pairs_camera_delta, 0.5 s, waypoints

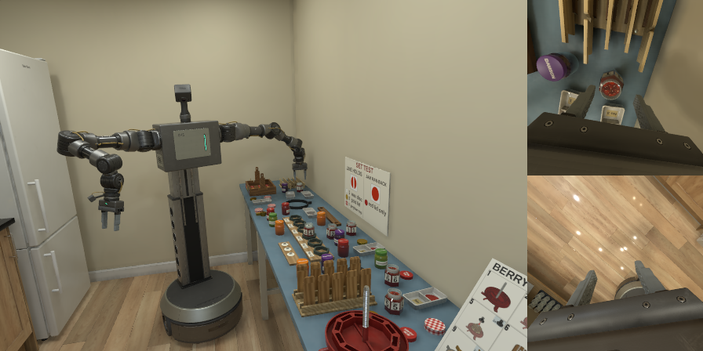R -685 231 1386, -5 100 2, -90 -5 44, 68. L 287 22 2438, 6 97 23, 99 -8 8, 68. Base. Camera 692, -5 -97 -22

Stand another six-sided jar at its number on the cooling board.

R: position x=-60 y=+8 z=-39 rotation rx=-2.2 ry=-10.0 rz=-1.6 | L: position x=-3 y=+13 z=+3 rotation rx=+0.7 ry=+0.8 rz=+0.5 | base forward=+0 left=+0 turn_left=+0.0
